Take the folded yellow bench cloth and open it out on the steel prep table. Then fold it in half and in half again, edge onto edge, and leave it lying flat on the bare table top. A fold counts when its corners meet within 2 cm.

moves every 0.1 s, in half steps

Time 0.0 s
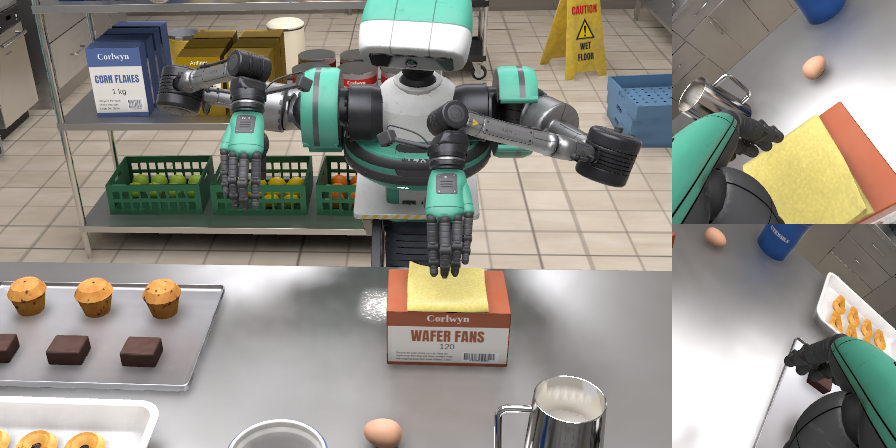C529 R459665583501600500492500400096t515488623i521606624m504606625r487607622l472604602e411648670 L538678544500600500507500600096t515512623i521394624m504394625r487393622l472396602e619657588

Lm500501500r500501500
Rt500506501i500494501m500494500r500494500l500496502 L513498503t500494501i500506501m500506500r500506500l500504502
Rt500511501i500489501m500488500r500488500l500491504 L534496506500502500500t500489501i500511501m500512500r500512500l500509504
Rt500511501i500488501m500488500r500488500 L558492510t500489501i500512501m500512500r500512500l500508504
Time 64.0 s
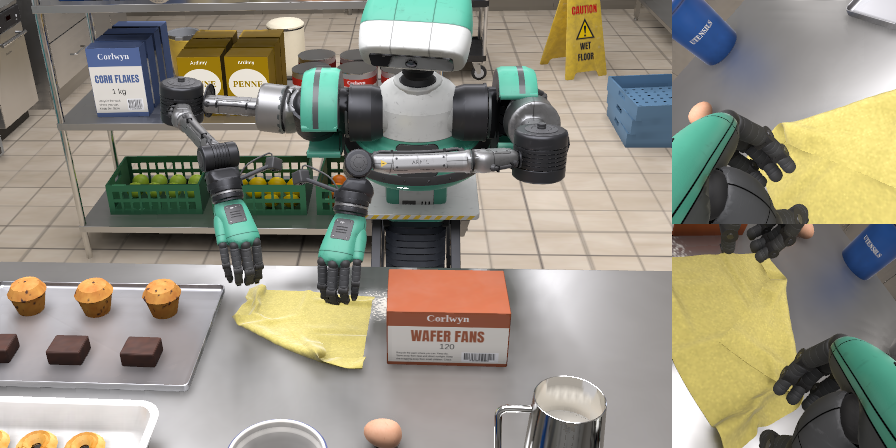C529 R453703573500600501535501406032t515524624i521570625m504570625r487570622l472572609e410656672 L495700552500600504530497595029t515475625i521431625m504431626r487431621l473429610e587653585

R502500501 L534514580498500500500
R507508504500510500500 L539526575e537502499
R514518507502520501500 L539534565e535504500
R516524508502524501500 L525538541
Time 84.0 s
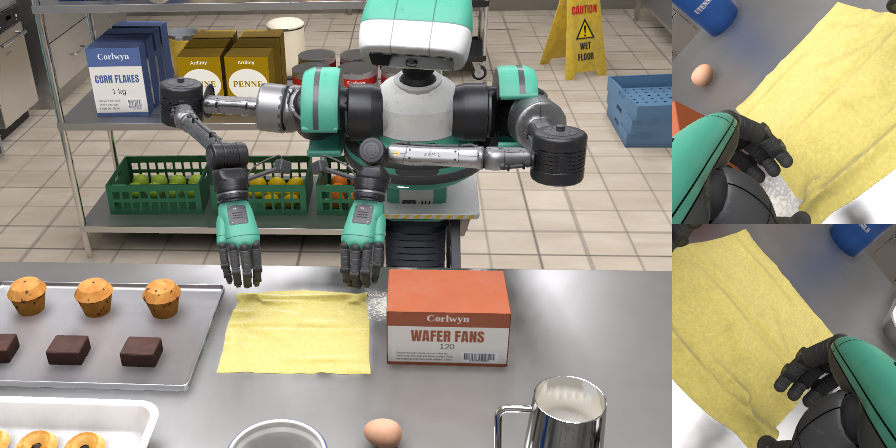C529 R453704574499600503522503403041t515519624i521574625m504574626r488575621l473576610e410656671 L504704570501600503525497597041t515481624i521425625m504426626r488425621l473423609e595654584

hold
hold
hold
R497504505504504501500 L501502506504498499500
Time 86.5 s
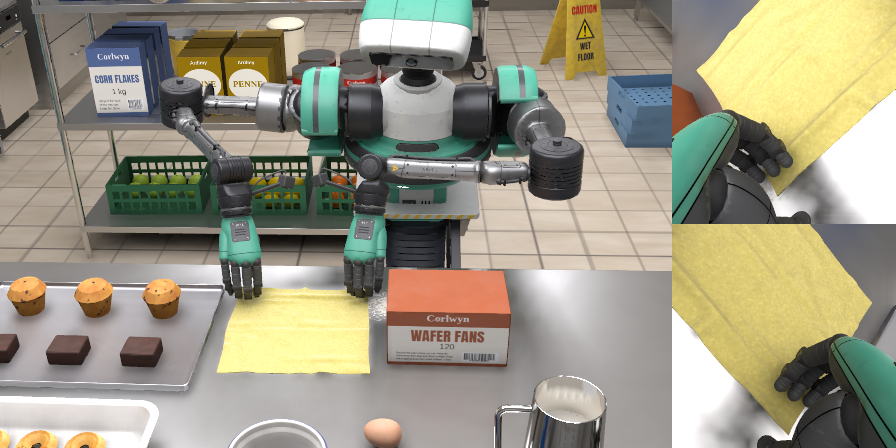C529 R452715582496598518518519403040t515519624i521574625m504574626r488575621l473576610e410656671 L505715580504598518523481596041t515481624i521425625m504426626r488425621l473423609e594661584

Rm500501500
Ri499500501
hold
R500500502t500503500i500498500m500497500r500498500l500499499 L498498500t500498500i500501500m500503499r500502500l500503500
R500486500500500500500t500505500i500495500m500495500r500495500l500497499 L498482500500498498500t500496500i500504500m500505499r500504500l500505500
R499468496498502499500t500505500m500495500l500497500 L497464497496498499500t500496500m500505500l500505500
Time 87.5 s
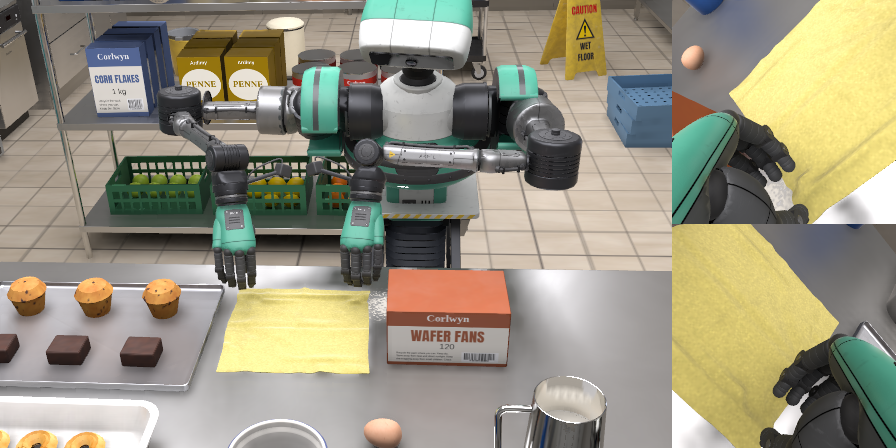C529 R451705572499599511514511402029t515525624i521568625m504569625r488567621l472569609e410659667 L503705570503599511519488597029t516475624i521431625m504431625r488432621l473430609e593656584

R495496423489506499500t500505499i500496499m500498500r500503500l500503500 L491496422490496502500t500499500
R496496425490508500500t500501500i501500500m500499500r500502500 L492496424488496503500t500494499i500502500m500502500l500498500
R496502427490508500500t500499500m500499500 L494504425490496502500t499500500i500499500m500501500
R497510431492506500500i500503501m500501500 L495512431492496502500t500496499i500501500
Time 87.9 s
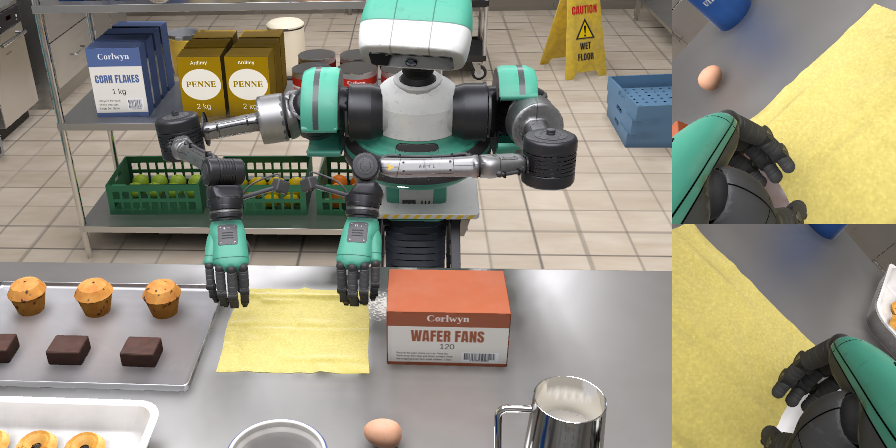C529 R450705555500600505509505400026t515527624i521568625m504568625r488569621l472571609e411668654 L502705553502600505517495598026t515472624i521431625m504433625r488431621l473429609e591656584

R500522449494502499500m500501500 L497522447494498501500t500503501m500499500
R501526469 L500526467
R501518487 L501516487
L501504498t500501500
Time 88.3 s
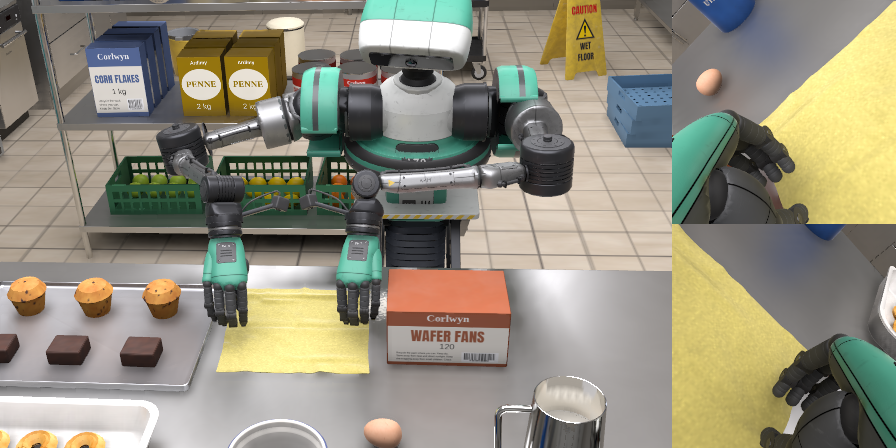C529 R450710549500600503508503400028t515526624i521569626m504569625r488569621l472571609e413673648 L501709547501600503516497599028t515475625i521431625m504432625r488431621l473429609e590659584

hold
hold
R500502500 L500504500
R500516502 L500518500
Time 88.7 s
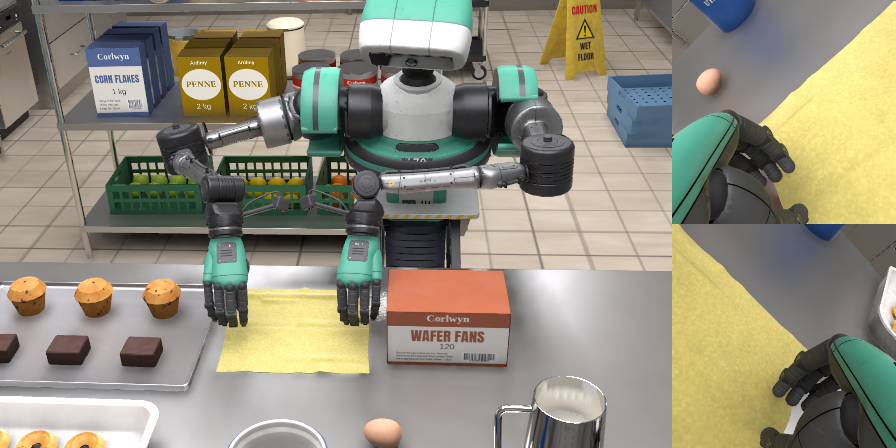C529 R450710549500600503508503400028t515526624i521569626m504569625r488569621l472571609e413673648 L502710547501600503516497599028t515475624i521432625m504432625r488431621l473429609e590659584

R501530506 L500532500
R501530506 L500532500
R501524504 L500524500
R500516502 L500518502
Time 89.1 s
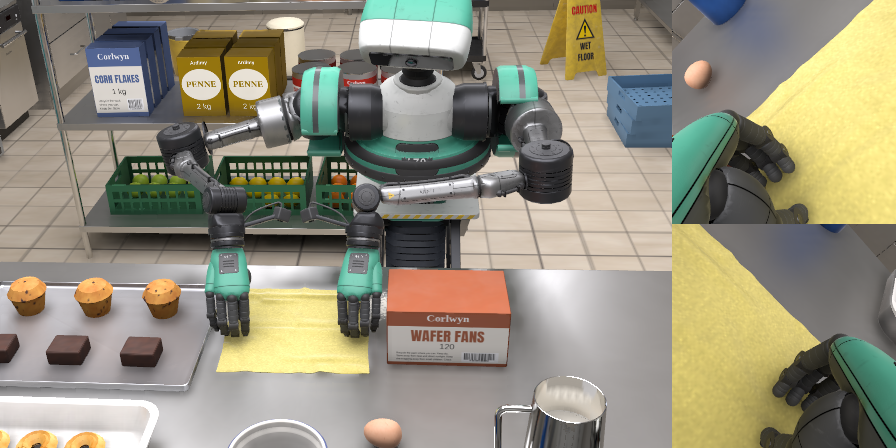C529 R451716550500600502508502400028t515526624i521568626m504569625r488569621l472571609e413674650 L501716547501600503516497599028t515475624i521432625m504432625r488431621l473429609e590662584

R500512500 L500512502
R500512502 L500512502i500500501
R499510502 L500510500
R498508500i501500500 L500508500
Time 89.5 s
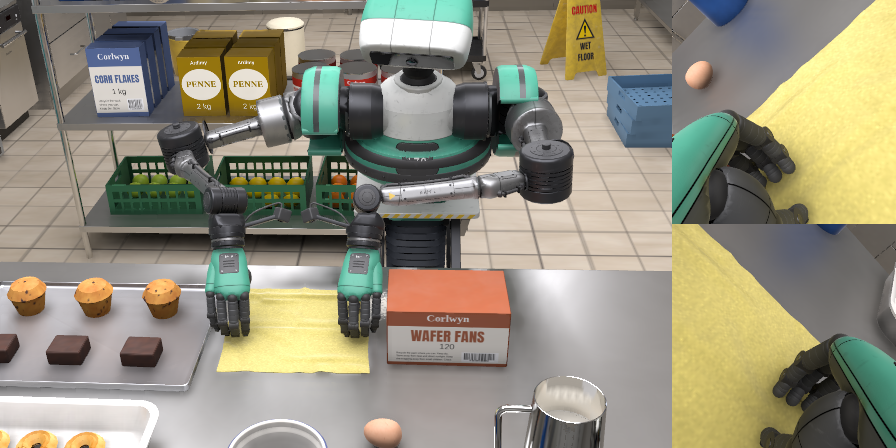C529 R451716550500600501508501400028t515526624i521568625m504569625r488569621l472571609e413673650 L502716547500600502516498599027t515475624i521432625m504432625r488431621l473429609e590662584

hold
Li501499501
L500508502
Lm500499501
hold
Rt500502500i500498500m500497500r500497500l500497500 Lt500497500i500504500m500503500r500502500l500503500
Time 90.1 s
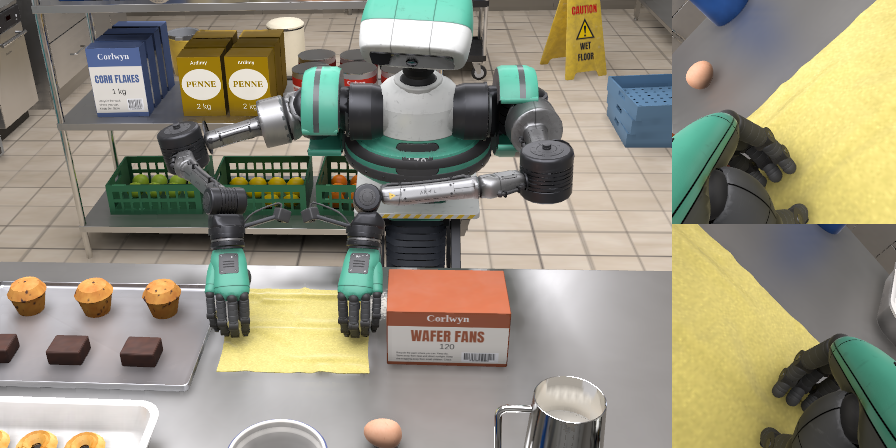C529 R450716550500600502508502400028t515526624i521568625m504568625r488569621l472571609e413674650 L502716547500600502516498599027t515475624i521432626m504432626r488431621l473429609e590662584

Rt500504500i500496500m500495500r500495500l500495500 Lt500495500i500506500m500506500r500504500l500505500
R500510502 L500510500i500507500
Rt500504500i500496500m500495500r500495500l500495500 Lt500495500i500506500m500505500r500504500l500505500
Rt500503500i500497500m500495500r500495500l500495500 Lt500496500i500506500m500505500r500504500l500505500
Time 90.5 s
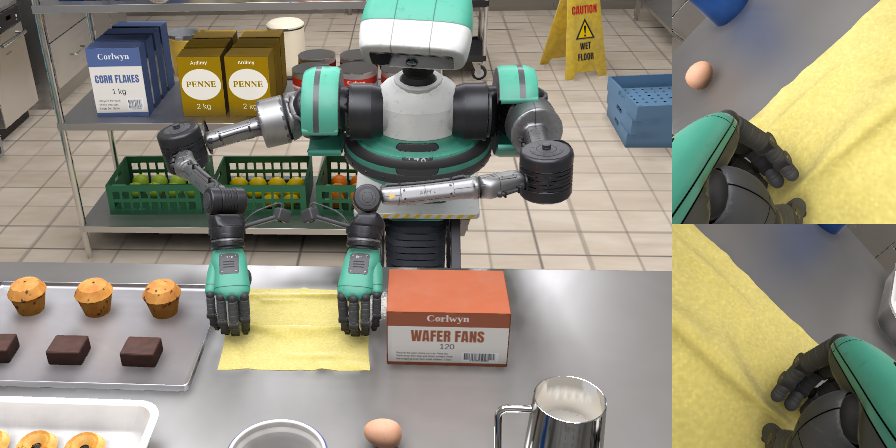C529 R451716550500600502508502400018t515530624i521563625m504562625r488563621l472565609e413674650 L502716547500600502516498599014t515469624i521441625m504438625r488436621l473435609e590662584

Rt500503500i500497500r500495500l500495500 L500510502t500496500i500505500m500505500r500504500l500505500
Rt500503500i500497500m500496500r500495500l500495500 Lt500496500i500505500m500505500r500504500l500505500
Rt500504500i500498501m500496500r500495500l500495500 Lt499495500i500505500m500505500r500504500l500505500
Rt500504500i500498501m500496500r500495500l500495500 Lt499495500i500504500m500505500r500504500l500505500
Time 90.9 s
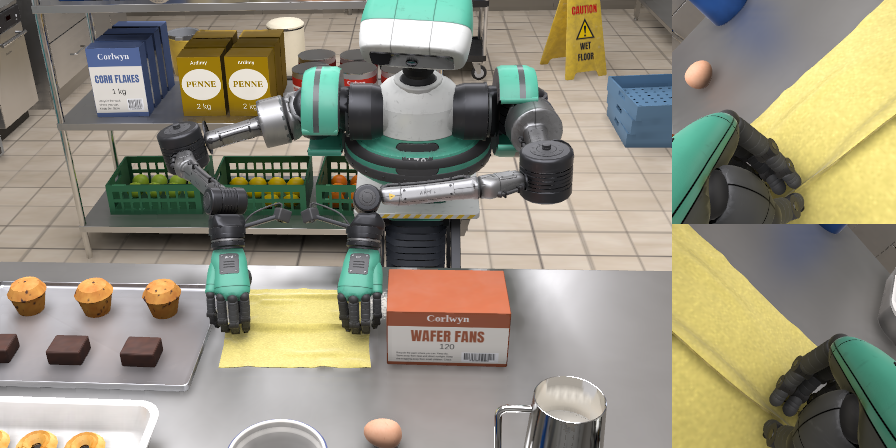C529 R451716550500600502508502400010t515533624i521558625m504557625r488557622l472559609e413674650 L502716547500600502516498599002t515464625i521448625m504445625r488441621l472441609e590662584

Rt500504500i500498501m500496500r500495500l500495500 Lt500495500i500504500m500504500r500504500l500505500
Rt500504500i500497500m500496500r500495500l501495500 Lt500495500i500504499m500504500r500504500l500505500
Rt500504500i500496500m500496500r500495500l501495500 Lt500494499m500505500r500504500l500505500
Rt500504500i500496500m500496500r500495500l500495500 Lt500496499i500501499r500504500l500505500
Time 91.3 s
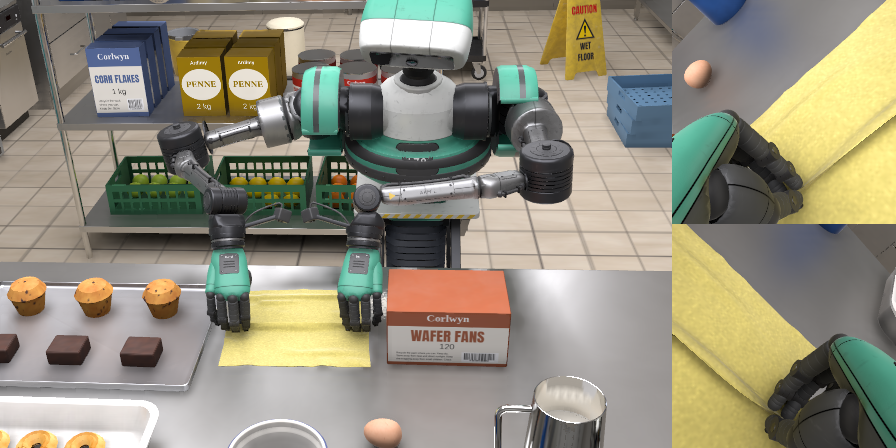C529 R451716550500600502508502400001t515537624i521554625m504552625r487551622l473553609e413674650 L502716547501600503516497599000t515462625i521449626m504450625r488445621l472447609e590662584

Rt500505500m500496500r500495500l500496500 Lt500495499m500499500r500506500l500505500
Rt500505500i500496500m500495500l500497500 Lt500491497i499505498m500500499r500507500
Rt500506500i500496500m500495500 Lt501487496i499507498m500501499
Rt500501499i500495499 Lt501485495i499508498
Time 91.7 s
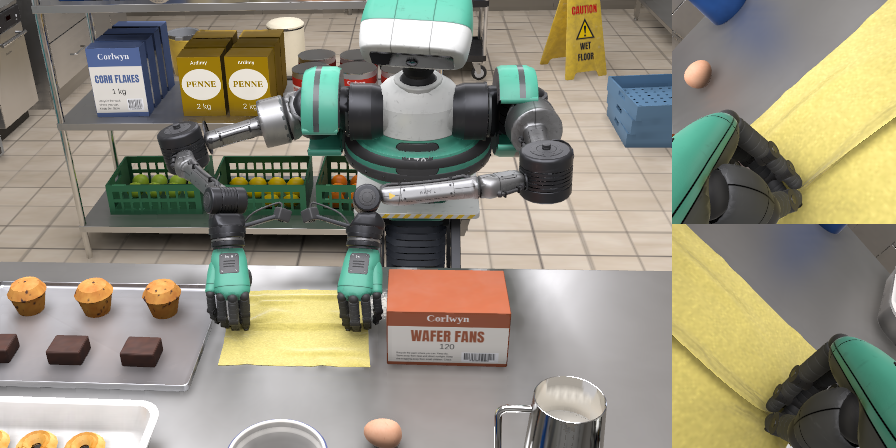C529 R451716550500600502508502400000t515538626i521552626m504549626r487547622l472549609e413674650 L502716547501600502516497599000t515461625i521449626m504450625r487452621l472451609e590662584

Rt500505498i500498499m500499499 Li499508497m500502499
Rt500510497i500495498m500497498
Rt501515496i499494498m500497498 Li499508497m500503499
Rt501517495i499493497m500496498
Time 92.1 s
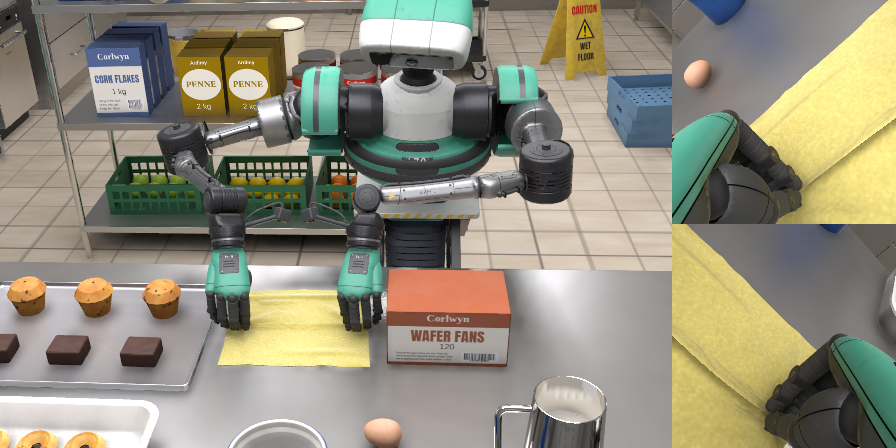C529 R451716550500600502508502400000t516539625i521551626m504548625r487547622l472549609e413674650 L501716547501600503516497599000t514461625i521450625m504450625r488453621l472452609e590662584

hold
Lt502485495
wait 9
R498508499 L502506500
R498496499 L501496498
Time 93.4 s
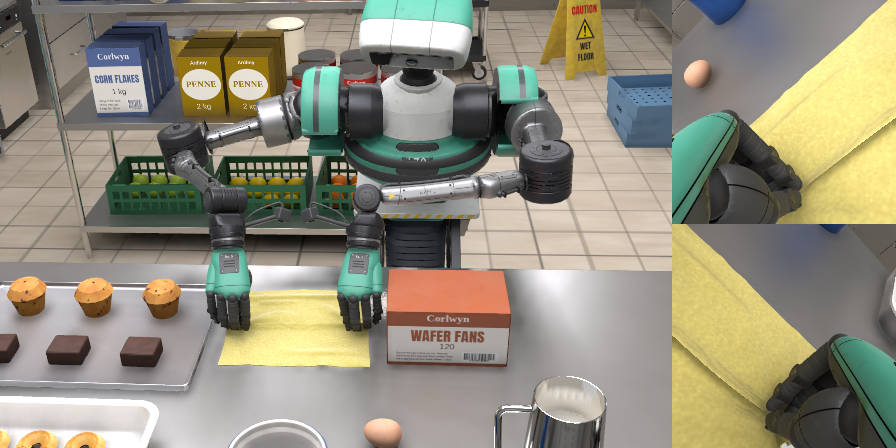C529 R451716550500600502508502400000t516540625i521552626m503548625r487547622l472549609e413674650 L502716547501600503516497599000t514461625i521450625m504451625r488453621l472452609e590662584

R497480497 L500480498
R497458495 L497456497
R497444497 L497444497
R498460499 L500460498
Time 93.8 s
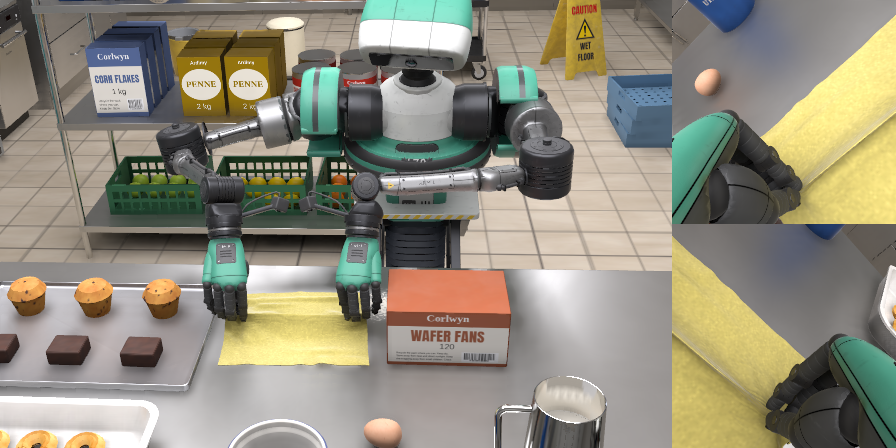C529 R450709550500600503508503400000t516540625i521553626m503548625r487547622l472549609e413673649 L501709546501600503516497599000t514460625i521451625m504450625r488453621l472452609e590659584

hold
R500500500 L500500500
hold
hold
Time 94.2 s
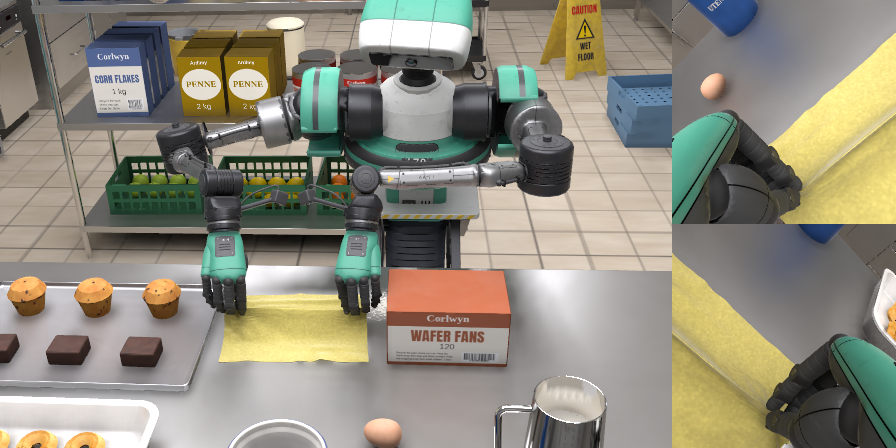C529 R450707549500600503508503400000t516540625i521553626m503548625r487547622l472549609e413673648 L501707546501600503516497599000t514460625i521451625m504450625r488453621l472452609e589659584

hold
R500480492496500501500 L500482492496500501500
R500460484494502499500 L500460482492500502500
R500440473490502500500 L497438472490502502500e499468502
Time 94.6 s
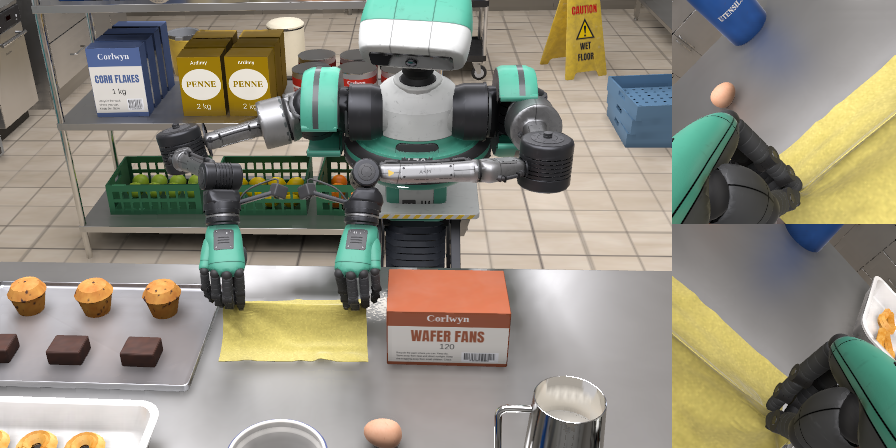C529 R450701547500600500507500400000t516540625i521553626m503548625r487547622l472549609e413673647 L501701544500600499516501599000t514460625i521451625m504450625r488453621l472452609e589657584

R498428466485502499500 L497428464486502503500e497464503
R499426453484502500500 L497428453482502502500e499468504
R498436443482502500500 L498436441480502503500e495476503
R497448431477500499500 L495448429481502505500e488482503
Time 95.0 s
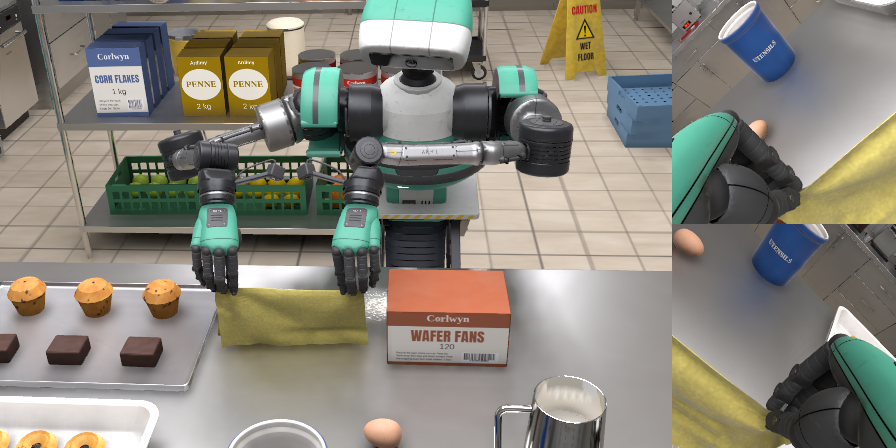C529 R449686536500599487506487401000t516540625i521553626m503548625r487547622l472549609e416673639 L500687532498599487518513597000t514460625i520451625m504450625r488453621l472452609e588650585

R495460423477500497500 L495460423479500505500
R495466421477500499500 L495466421477500506500
R496470427475500500500 L496472427474500504500
R498486457471500499500 L499484455470500505500
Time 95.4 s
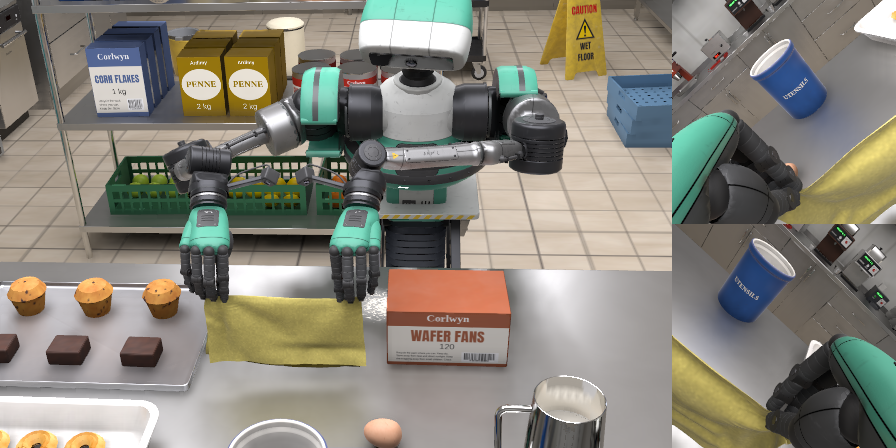C529 R448680521501596473506473404000t516540625i521553626m503548625r487547622l472549609e421675630 L499680517495596473517528595000t514459625i520451625m504450626r488453621l472452609e585649585

R501502496467500498500 L501502494467500506500
R501526539464500496500 L503524538467500508500e536510495
R502544565466500496500 L506544566469500508500e540514496
R504558575470500497500 L506558575472500505500e526524496
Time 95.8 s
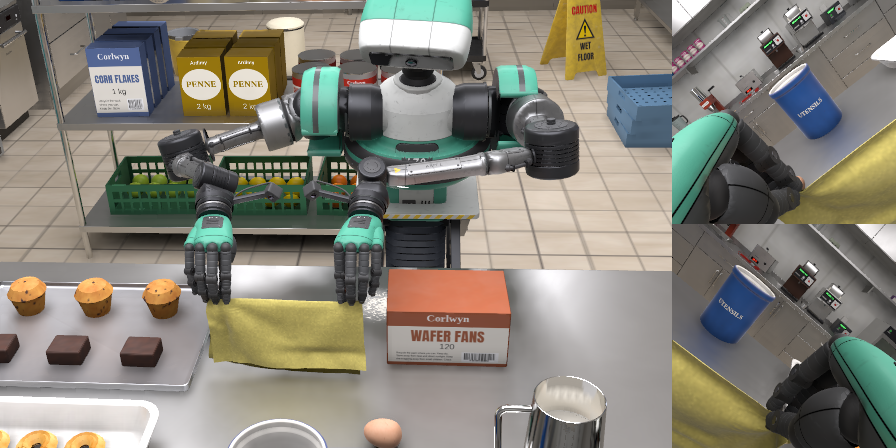C529 R448685527502585447505447415000t516540625i521553626m503548625r487547622l472549609e414676646 L500685523490585448515553584000t514459625i520451625m504450626r488453621l472452609e592651585

R505562571475500498500 L507564568476500504500e516530496
R506558558479500497500 L506560558480500503500e503528497
R506552550483500498500 L506552550483500504500e498526499
R504546549485500498500 L503548547484500504500e491526498
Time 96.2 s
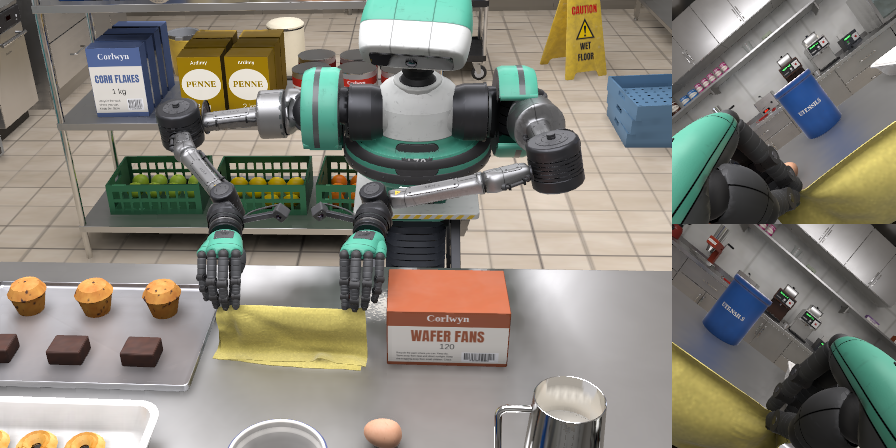C529 R450697539503576435505435424000t516540625i521553626m503548625r487547622l472549609e410665663 L501697535488576436514565575000t513459625i520452625m504450626r488453621l472452609e594657584

R504542549483498498500 L503544547484500502500
R503542547481498497500 L504544549482500502500
R504538549481498497500 L504540550484498502500
R507536562 L505540563490498500500e480526503
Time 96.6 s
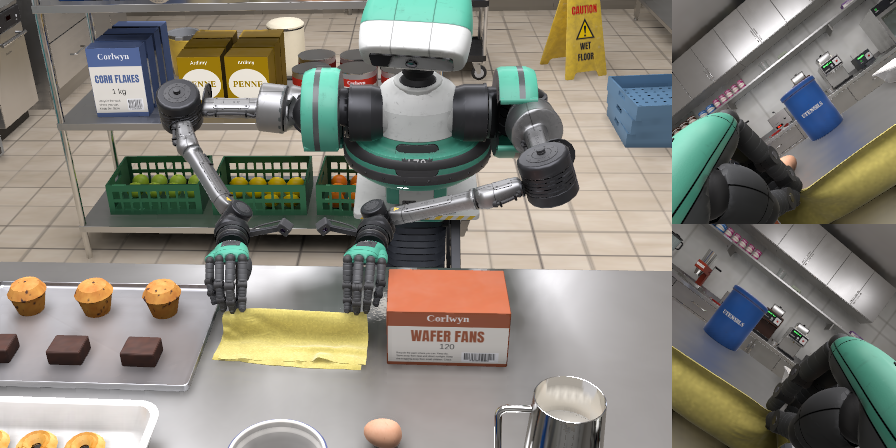C529 R450706549504568426505426433000t516540625i521553626m503548625r487547622l472549609e410657668 L501706545487567427512574566000t513459625i520452625m504450626r488453621l472452609e591664584

R507530572496500499500e504462526 L507534570e482518502
R506520565 L506522565e484514502
R505512546 L504516549e490514500
R501506522 L501508522e494508501
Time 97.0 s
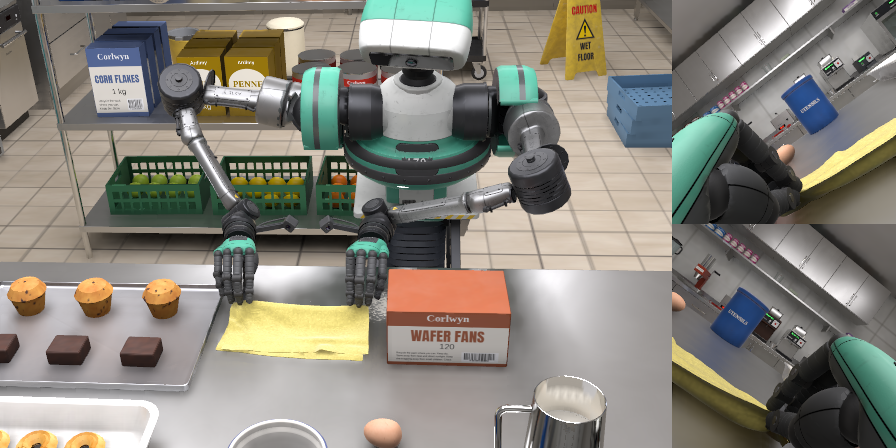C529 R452710561504567426504426433000t516540625i521553626m503548625r487547622l472549609e411650672 L502710558487567427512575566000t513459625i520452625m504450626r488453621l472452609e588667584

Le498500500
L500500500
hold
L500498500
hold
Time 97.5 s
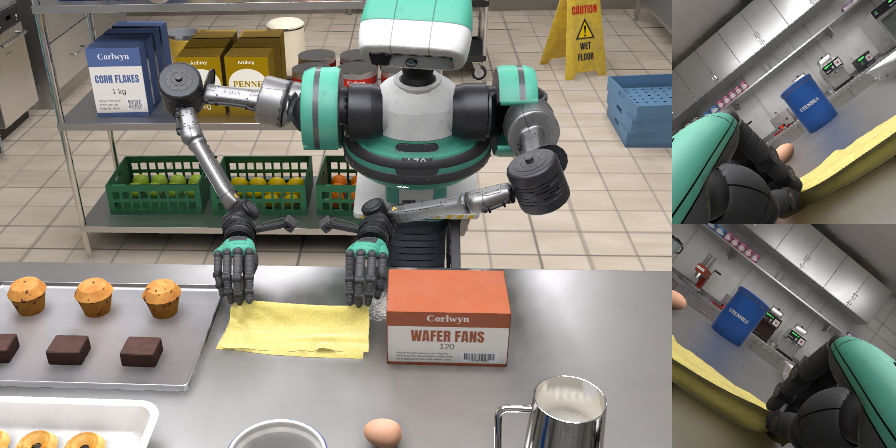C529 R451710561504567426504426433000t516540625i521553626m503548625r487547622l472549609e411649672 L502710558487567427512574566000t513459625i520452625m504450626r488453621l472452609e587667584

Rt501514495r500501500 Li500506498l500499500
Rt500507497i500497499m501502500r500506500l499505501 Lt502494498i500499500m500498499r499494501l499494501
Rt500495499i500507500m500512500r500513500l498515501 Lt502506500i500489502m500489500r499485501l499485501
Rt499488499i500516501m500518501r500517501l499517501 Lt501514500i501482502m500485500r499482500l499483501
